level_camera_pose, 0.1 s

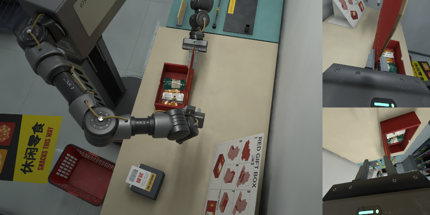R 31 1078 449, 16 74 65, -97 0 24, 42. L 37 1125 687, -20 47 -86, -97 1 23, 10. Base. Camera 1288, -8 91 40, 100 9 0
R508769362516574565403500524042 L509781422480547414403501523010 B500500500

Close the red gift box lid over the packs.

R509779363515579560403500524042 L509782422480547414403500523000
